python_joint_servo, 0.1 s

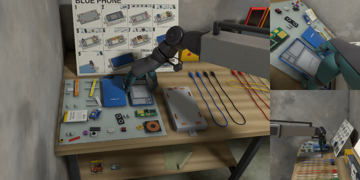R joints 30 78 299 33 -57 -68, 810 -336 23, 3 -5 -100, 92 39 0, 87, tips 15 -3 122, 23 98 121, 6 98 123, -9 32 78, -19 33 71. Torso joints 680. Base. Camera 694 330 588, 15 -75 -65, -97 -25 6
arm.servo_j([0.527, 1.368, 0.299, 0.580, -0.989, -1.179])
arm.gripper.move(0.087)
arm.move_thumb(0.015, -0.003, 0.122)
arm.move_index(0.023, 0.098, 0.121)
arm.move_middle(0.006, 0.098, 0.123)
arm.move_ring(-0.009, 0.032, 0.078)
arm.move_little(-0.019, 0.033, 0.071)
torso.move(0.680)
base.move(0.000, 0.000, 0.000)

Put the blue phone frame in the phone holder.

arm.gripper.move(0.082)
arm.move_thumb(0.015, 0.000, 0.122)
arm.move_index(0.023, 0.095, 0.121)
arm.move_middle(0.006, 0.095, 0.123)
arm.move_little(-0.018, 0.033, 0.071)
